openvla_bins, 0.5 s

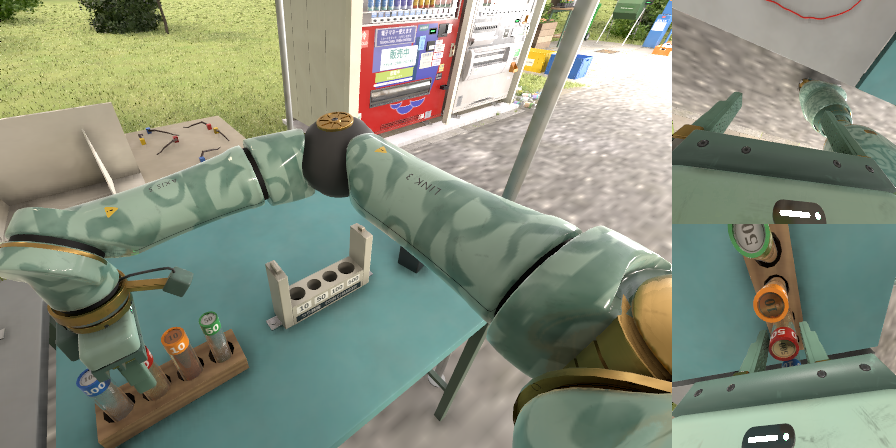R -262 191 420, -1 80 60, 58 50 -65, 42. L -494 282 -78, 0 79 61, 72 -42 55, 110. Base. Head -44 38. Camera 499, 0 -79 -61

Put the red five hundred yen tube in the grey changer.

128 120 121 128 128 128 63 128 128 128 128 128 128 255 128 128 128 128 128
